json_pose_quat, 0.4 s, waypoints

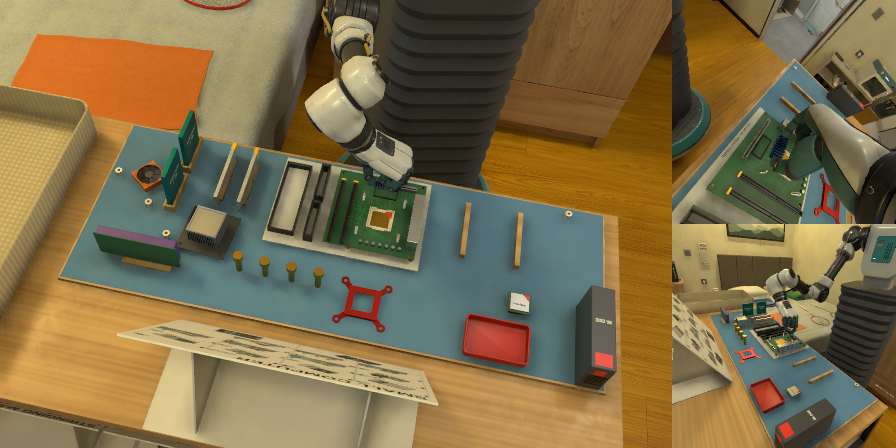R 477 -190 89, -1 1 -100, 15 99 1, 21, tips 15 21 124, 15 70 125, 6 45 63, -10 43 56, -22 42 51. Base. Camera 1249 -369 1113, -55 7 -83, 5 100 5
{"arm": {"position": [0.477, -0.190, 0.089], "rotation": [0.006, -0.074, -0.997, -0.004], "gripper": 0.021, "thumb": [0.015, 0.021, 0.124], "index": [0.015, 0.070, 0.125], "middle": [0.006, 0.045, 0.063], "ring": [-0.010, 0.043, 0.056], "little": [-0.022, 0.042, 0.051]}, "base": [0.000, 0.000, 0.000]}

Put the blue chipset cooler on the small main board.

{"arm": {"position": [0.477, -0.188, 0.089], "rotation": [0.007, -0.075, -0.997, -0.004], "gripper": 0.006, "thumb": [0.016, 0.042, 0.119], "index": [0.018, 0.050, 0.120], "ring": [-0.010, 0.043, 0.055], "little": [-0.022, 0.042, 0.050]}, "base": [-0.001, 0.048, -0.067]}
